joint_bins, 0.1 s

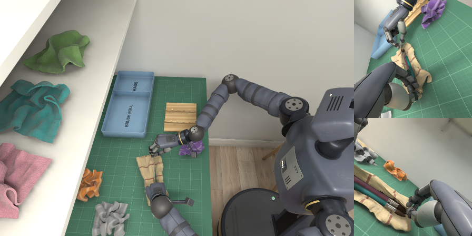R joints 71 50 -93 107 -4 -46 90, 643 -155 820, 56 12 -82, 80 17 57, 0, tips 16 42 123, 23 55 125, 6 55 124, -10 42 58, -22 41 52. L joints 80 32 -83 82 96 -55 -37, 603 60 823, 12 2 -99, -19 98 0, 0, tips 16 -42 122, 23 -57 124, 7 -58 124, -10 -43 56, -22 -42 51. Torso joints 568. Base. Camera 513 447 1840, 3 -63 -78, -100 -4 0

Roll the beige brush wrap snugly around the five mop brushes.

128 128 128 128 128 128 128 1 128 128 128 128 128 128 128 128 128 128 128 128 128 128 128 128 128 128 128 128 128 128 0 128 128 128 128 128 128 128 128 128 128 128 128 128 128 128 128 128 128 128
